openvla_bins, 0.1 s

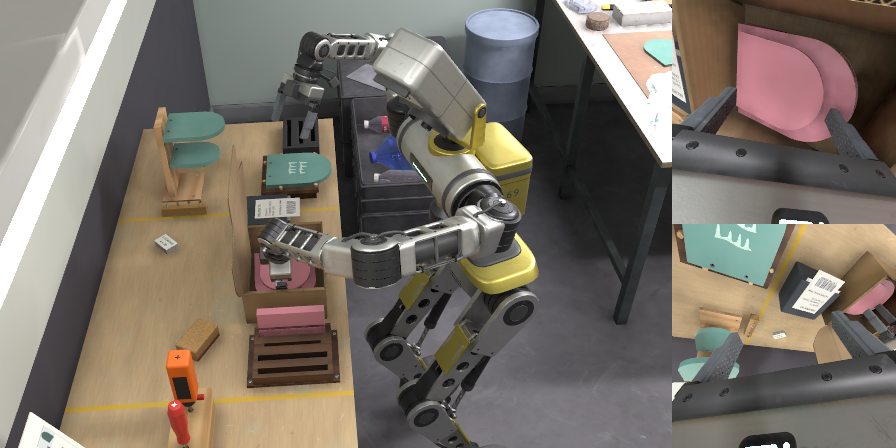R -117 -253 1944, -32 89 34, 65 46 -60, 110. L -123 104 1777, 1 38 93, 5 93 -38, 110. Base. Camera 1277, -4 -77 -64

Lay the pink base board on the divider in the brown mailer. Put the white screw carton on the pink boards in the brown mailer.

121 132 126 128 128 128 178 128 124 124 126 128 128 161 128 128 128
